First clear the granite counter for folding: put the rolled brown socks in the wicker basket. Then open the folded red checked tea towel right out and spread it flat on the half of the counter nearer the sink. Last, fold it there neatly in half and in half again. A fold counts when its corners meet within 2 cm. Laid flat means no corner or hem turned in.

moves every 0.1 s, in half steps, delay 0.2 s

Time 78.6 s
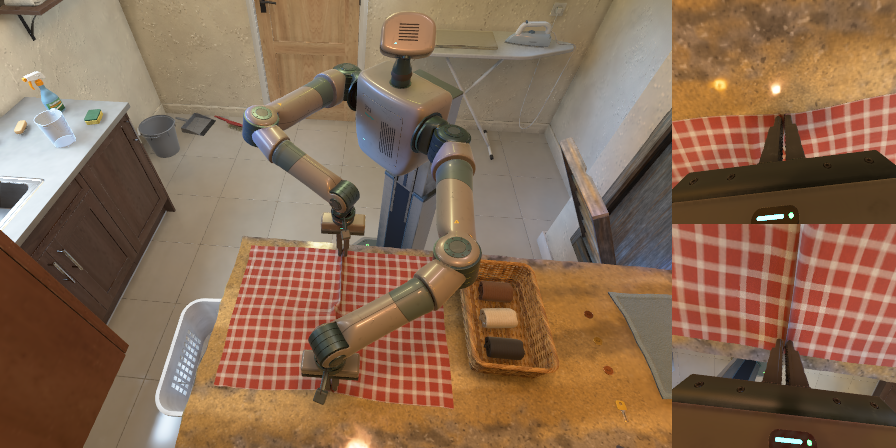C551 R505756422500600500400500508006e444670479 L496756318500600499400500508005e568679364

R500480508 L502484508
R500458508 L501462504502500498490
R500438508 L500442502
R500432510 L500430500
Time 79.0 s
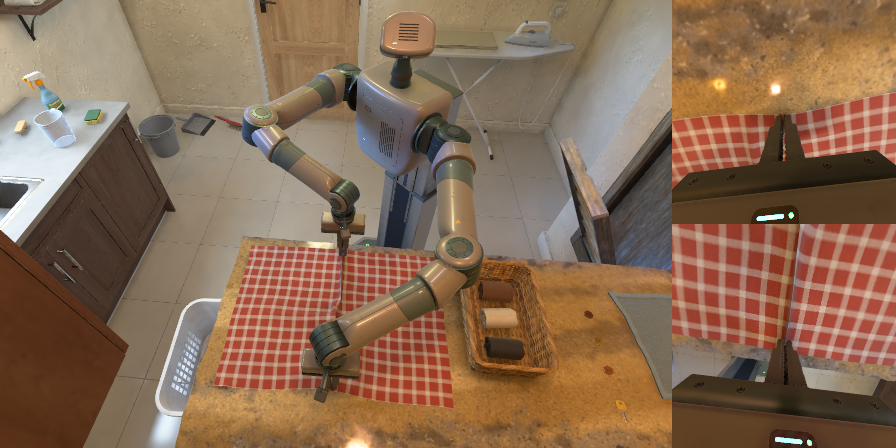C551 R505755422500600500400500508002e444670479 L496755319500600500400500508003e569679364

R500448508 L503446503
R501470506
hold
hold
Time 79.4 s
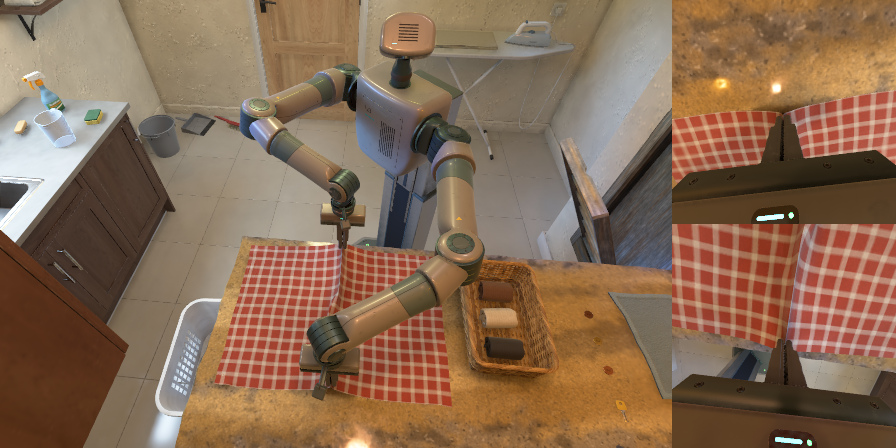C551 R505746423500600500400500508002e443664481 L496747318500600500400500508002e569675364

hold
hold
hold
hold
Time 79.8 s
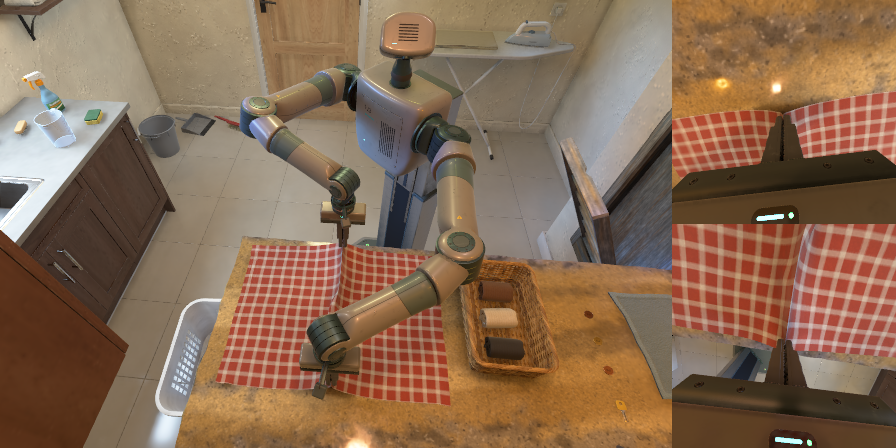C551 R505745423500600500400500508002e444663481 L496746318500600500400500508002e569675364

L503496505
hold
hold
L501496504
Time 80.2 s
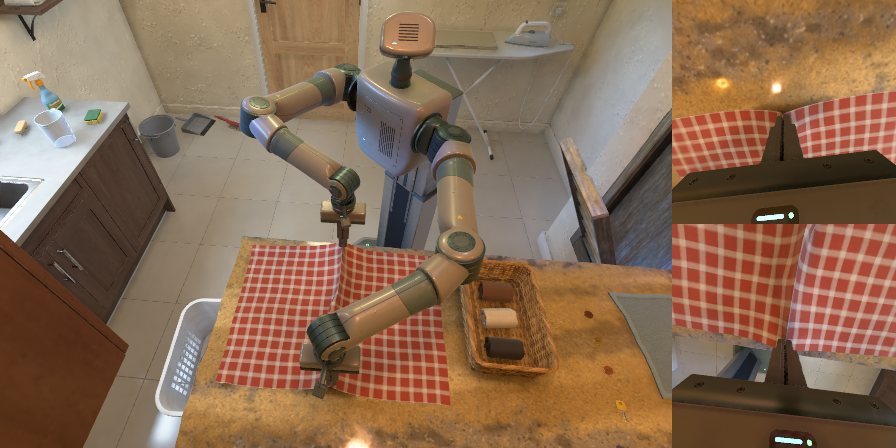C551 R505745423500600500400500508002e444663481 L497745318500600500400500508002e569674364

hold
hold
R482454518500490500500 L517452511500492500500
R464408532500482500500 L532408515500482500500
R447368540500474500500 L547368527500474500500e548436504
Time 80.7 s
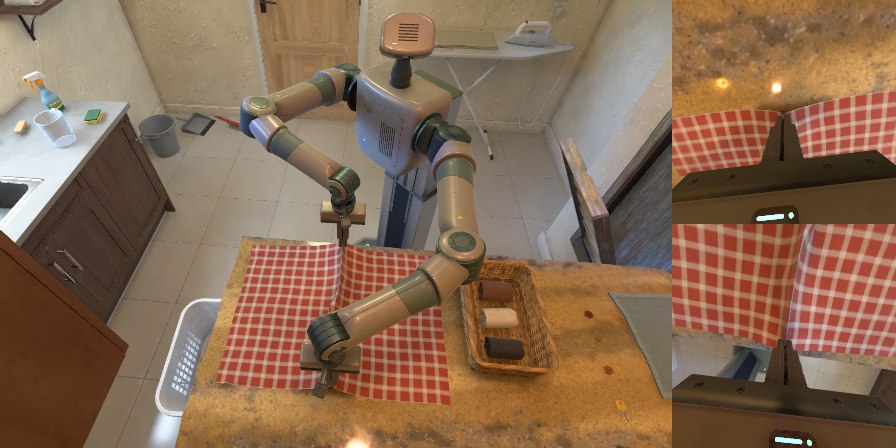C551 R505745423500600500400500508002e444663481 L497745318500600500400500508002e569674364

R444358543502472500500 L553354535500470500500
R443356537502470502500 L554352541500470500500
R441356531502470502500 L554354541500470500500
R439358528500470502500 L553360546502470500500
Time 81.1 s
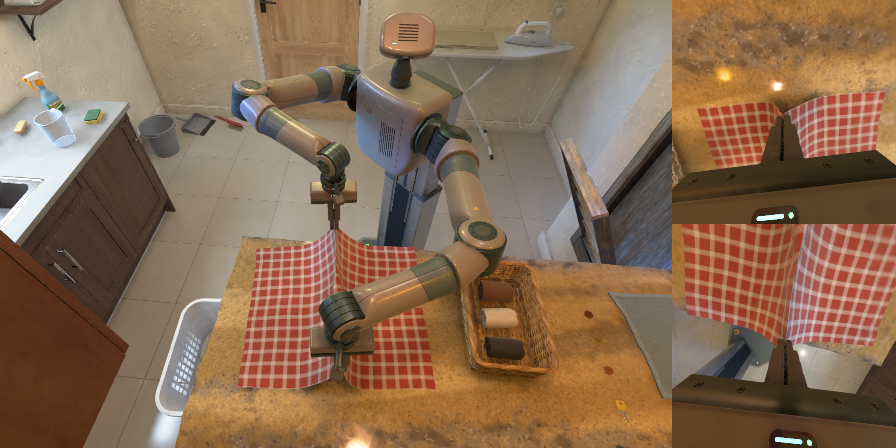C551 R497725429500600500400500494002e438654488 L503726322500600500400500494002e577666364

R434362527500468500500 L556364551502468498500
R429372532500466500500 L559372565502466498500
R424386535500462500500 L564382578503462495500e551444519
R420406536500456500500e477468554 L570400595505456495500e563434525
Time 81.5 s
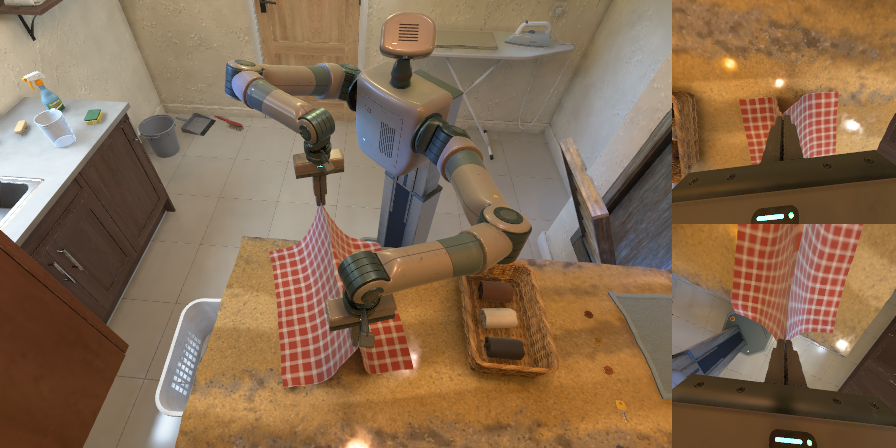C551 R485700433500600500403500475002e433642500 L514701330500600500403500475002e588655367

R420422536500450500500e480462558 L577416608507450492500e571426534
R417436533500448502500e484460557 L580434620508448490500e577436534
R418442528500446502500e487460554 L580444630508446490500e574456531
R419448522500448502500e489474541 L578450639510446490500e569472526
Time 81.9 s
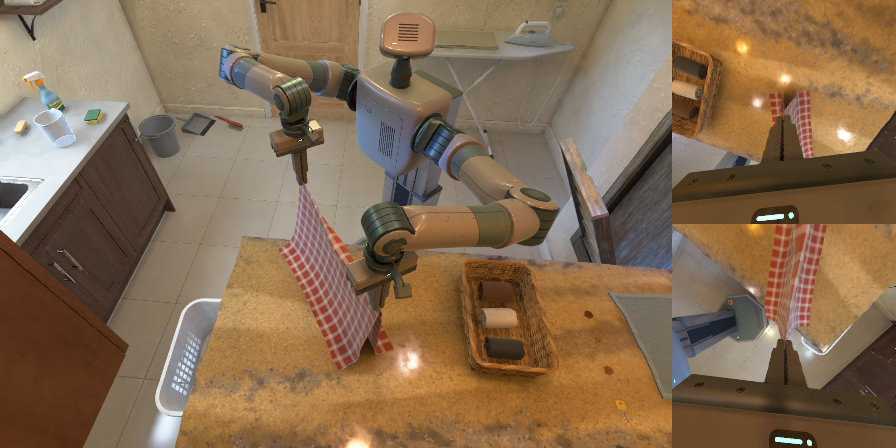C551 R474688438501600500411500454002e430638507 L523688343502600501411503454002e597647370

R422452517500448500500e494476536 L573450646508446490500
R427460514500448500500e495480532 L566454649510448490500
R435464512500446500500e500474529 L559458655510448490500
R442472515500448502500e502476526 L549468659510450492500
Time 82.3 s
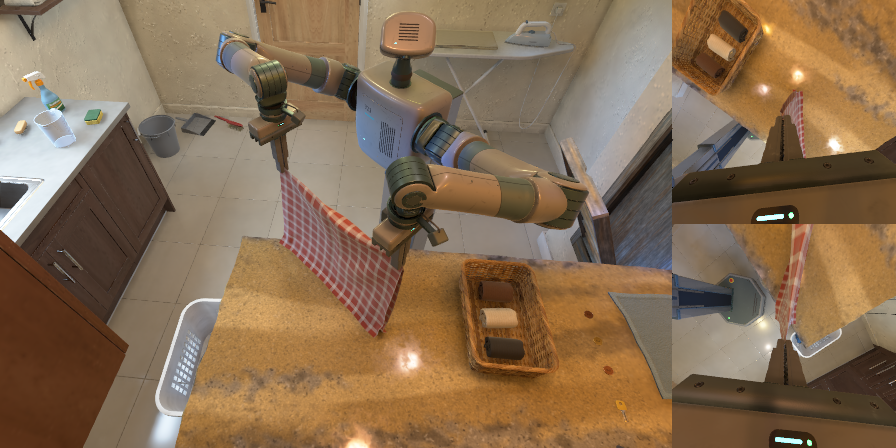C551 R461679441500600500428500430002e428633516 L536680364506600506429508430002e610641375

R449478517500452502500e497488523 L542476663511452494500
R453486519498456502500e490500521 L534488665511456495500
R457492520498458500500e488502521 L528498666511458495500e523492513
R462500521500460500500e491498523 L522504665511458495500e517488513
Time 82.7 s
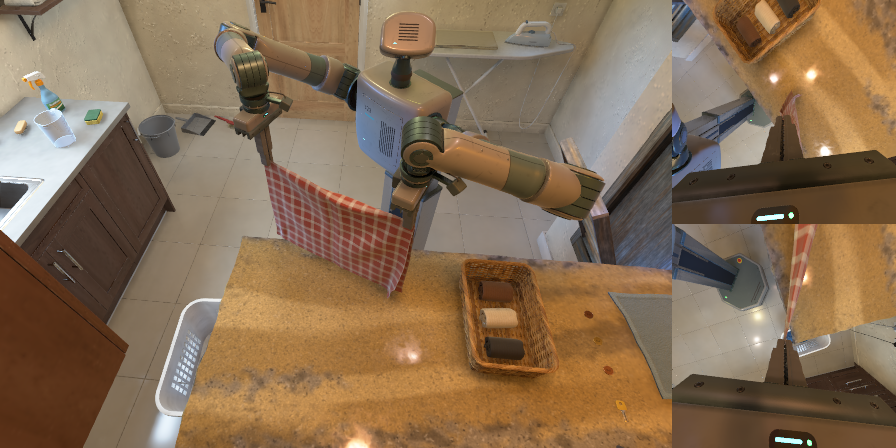C551 R452675443500600500451500413002e428629521 L544675389507599512451514414002e618638378

R465504520500460500500e490500521 L518508666511458495500e511482514
R473508518500460502500 L514508667512458497500e503480512
R479514515500460500500 L513512661512460497500e495482507
R484536503500468500500 L506534621514468497500e495502497
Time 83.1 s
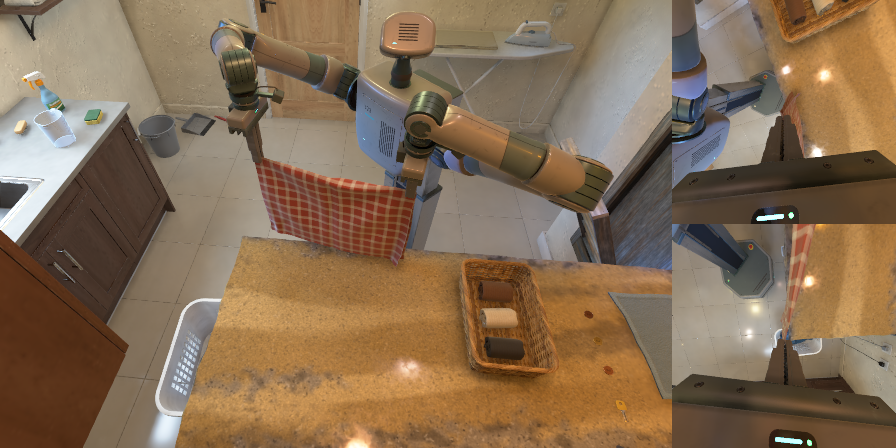C551 R445675445500600500472500404002e426628525 L548676415505598518472519406002e622636381

R489560488500478500500 L501560569516478497500e499526486
R491582469 L495584513516488499500e507554474
R493594450498494500500 L492596471514494499500e512572469
R492602428494498501500 L492602434504498501500e516578470
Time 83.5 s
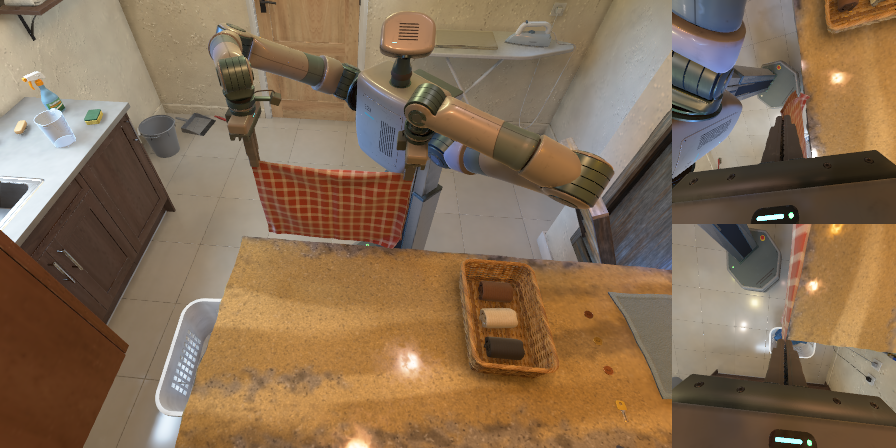C551 R443681445500600500489500401002e423632526 L549682433504597525489525404002e622635382

R492604410488500501500 L493606411494500501500e517574476
R491604395484500501500 L491604395486500501500
R490602390482500502500 L490604390482500502500
R487602386480500502500e510584424 L489602386480500502500
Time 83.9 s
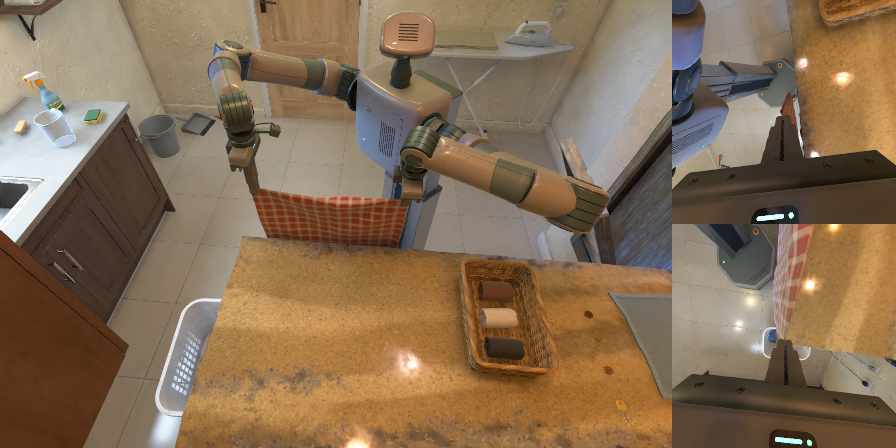C551 R441700430500600496490496401002e422643516 L547701419503596527490528404002e625649376

R486602382480500502500 L488602382478500503500
R488602382480500502500 L488602380478500503500
R488602382480500504500 L488602380480500502500
R488600382480500504500 L490600379480500502500e503536493
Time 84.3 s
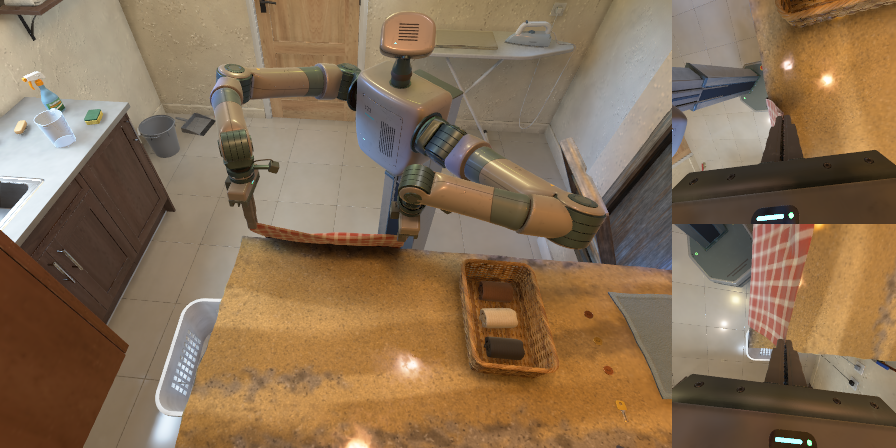C551 R439715414499599488490488401002e423653507 L545715403502598519490519402002e627657375

R488600382480500504500 L490600379480500502500e496530493
R488598382482500502500 L490598379478500503500e490526492
R488596382480500502500 L488596380478500503500
R487584384476500503500 L488584382482500502500e483532487
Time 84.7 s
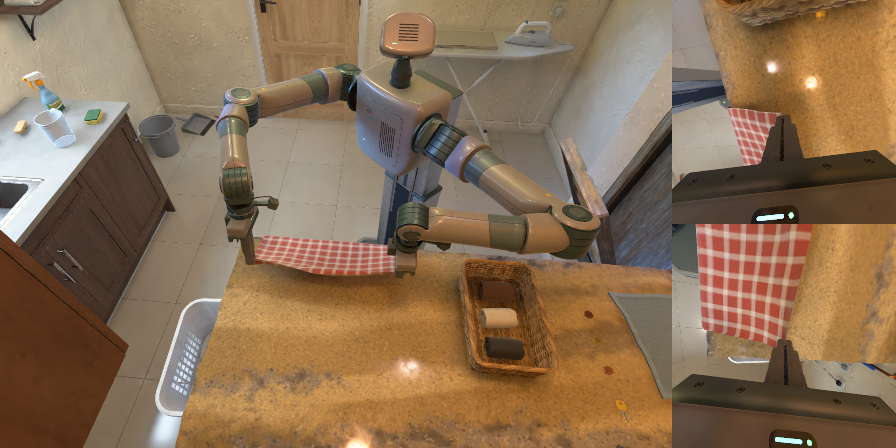C551 R437732394498598479490479403002e429665495 L544732383501599510490510401002e628664373

R488570390470502504500 L490570388e483530487
R489552396466502505500 L489552394490500502500e477526487
R488538400462502504500 L488538398e473512488
R489530404462500504500 L488530400
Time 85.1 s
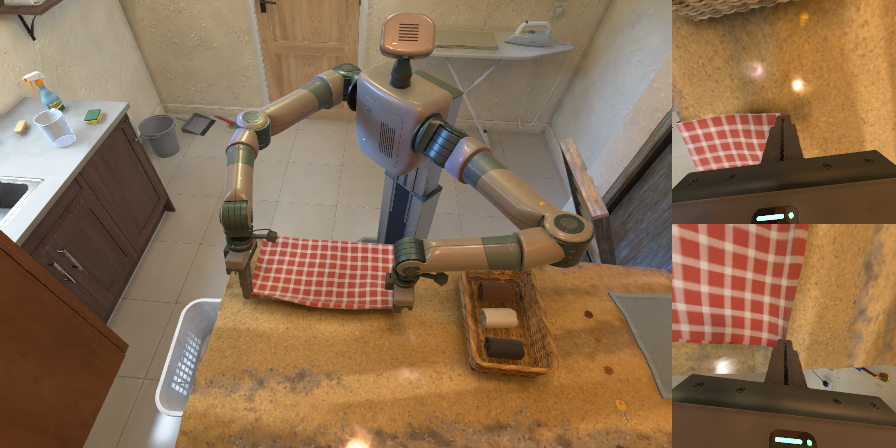C551 R435746375497595468491468406002e437677484 L542746364501600503490503401002e626669372

R490524410462500504500 L490524408
R492516434472500504500 L494518434498500500500
L496508464
hold
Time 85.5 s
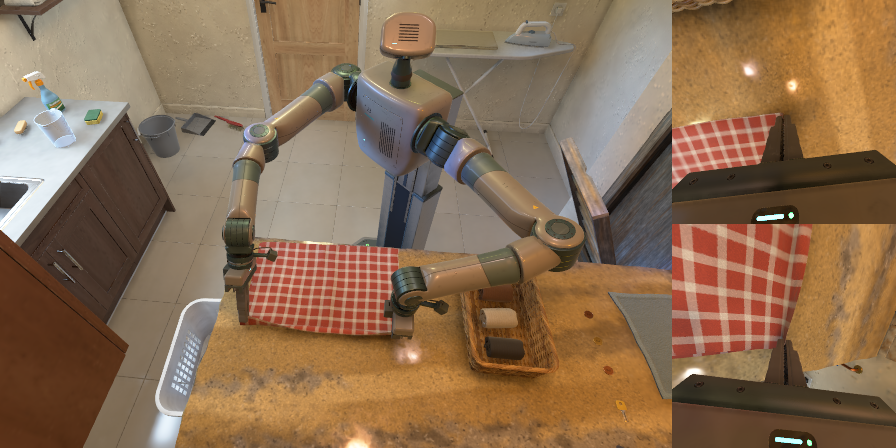C551 R434752360495587450491450414002e442686479 L540752348500600501490501401002e622671370

hold
hold
hold
hold
